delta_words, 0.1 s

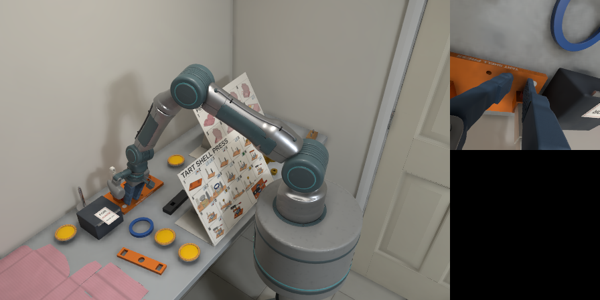R -383 1083 1112, -31 95 1, -57 -18 -80, 24. Base. Camera 1119, 0 60 80, 100 0 0

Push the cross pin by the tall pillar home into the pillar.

R right 6 up 3 away 1 tipaway 0 B500500500
